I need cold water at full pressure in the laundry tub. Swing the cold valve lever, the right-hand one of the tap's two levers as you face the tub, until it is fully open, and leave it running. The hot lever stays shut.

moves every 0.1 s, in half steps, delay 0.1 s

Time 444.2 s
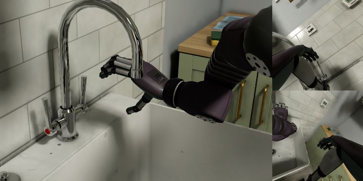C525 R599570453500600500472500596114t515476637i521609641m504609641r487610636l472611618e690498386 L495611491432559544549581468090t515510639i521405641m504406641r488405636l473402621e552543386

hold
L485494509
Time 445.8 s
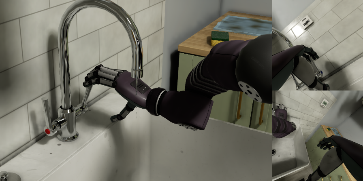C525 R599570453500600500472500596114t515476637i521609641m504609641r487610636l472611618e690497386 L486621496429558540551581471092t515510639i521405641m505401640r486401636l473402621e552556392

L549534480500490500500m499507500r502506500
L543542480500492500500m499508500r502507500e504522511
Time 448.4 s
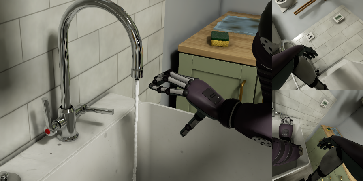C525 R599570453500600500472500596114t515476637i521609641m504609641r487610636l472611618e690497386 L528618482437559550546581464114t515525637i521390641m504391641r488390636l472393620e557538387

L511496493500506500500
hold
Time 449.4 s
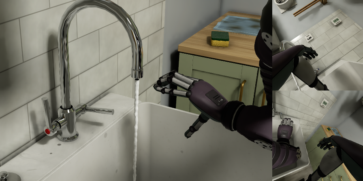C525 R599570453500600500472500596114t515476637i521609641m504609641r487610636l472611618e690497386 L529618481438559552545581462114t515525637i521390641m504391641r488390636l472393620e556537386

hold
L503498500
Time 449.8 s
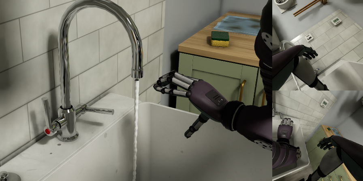C525 R599570453500600500472500596114t515476637i521609641m504609641r487610636l472611618e690497386 L529618482438559552545581462114t515525637i521390641m504391641r488390636l472393620e556537386

hold
hold
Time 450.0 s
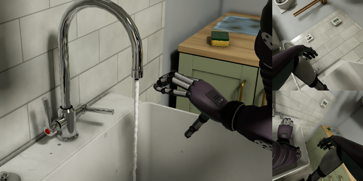C525 R599570453500600500472500596114t515476637i521609641m504609641r487610636l472611618e690497386 L529618482438559552545581462114t515525637i521390641m504391641r488390636l472393620e556537386

hold
hold
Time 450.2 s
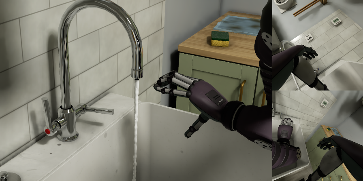C525 R599570453500600500472500596114t515476637i521609641m504609641r487610636l472611618e690497386 L529618482438559552545581462114t515525637i521390641m504391641r488390636l472393620e556537386

hold
hold
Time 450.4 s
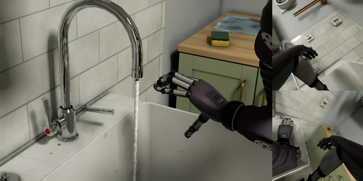C525 R599570453500600500472500596114t515476637i521609641m504609641r487610636l472611618e690497386 L529618482438559552545581462114t515525637i521390641m504391641r488390636l472393620e556537386

hold
hold
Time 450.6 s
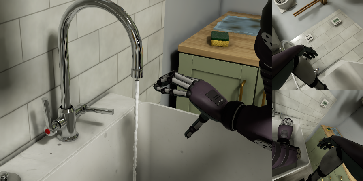C525 R599570453500600500472500596114t515476637i521609641m504609641r487610636l472611618e690497386 L529618482438559552545581462114t515525637i521390641m504391641r488390636l472393620e556537386

hold
hold
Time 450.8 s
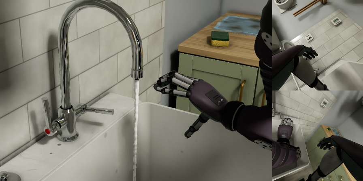C525 R599570453500600500472500596114t515476637i521609641m504609641r487610636l472611618e690497386 L529618482438559552545581462114t515525637i521390641m504391641r488390636l472393620e556537386

hold
hold
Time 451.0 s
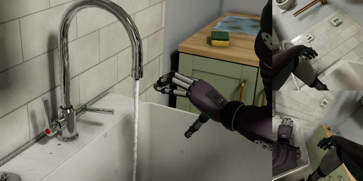C525 R599570453500600500472500596114t515476637i521609641m504609641r487610636l472611618e690497386 L529618482438559552545581462114t515525637i521390641m504391641r488390636l472393620e556537386

hold
hold
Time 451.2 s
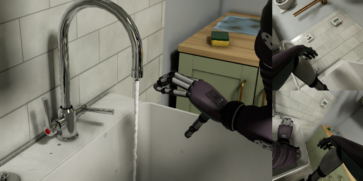C525 R599570453500600500472500596114t515476637i521609641m504609641r487610636l472611618e690497386 L529618482438559552545581462114t515525637i521390641m504391641r488390636l472393620e556537386

hold
hold
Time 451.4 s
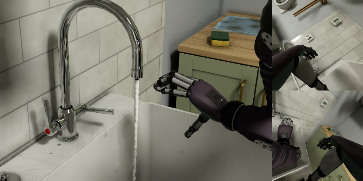C525 R599570453500600500472500596114t515476637i521609641m504609641r487610636l472611618e690497386 L529618482438559552545581462114t515525637i521390641m504391641r488390636l472393620e556537386

hold
hold
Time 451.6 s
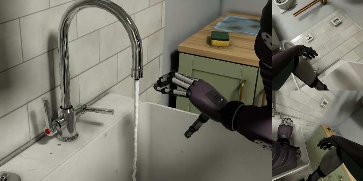C525 R599570453500600500472500596114t515476637i521609641m504609641r487610636l472611618e690497386 L529618482438559552545581462114t515525637i521390641m504391641r488390636l472393620e556537386

done
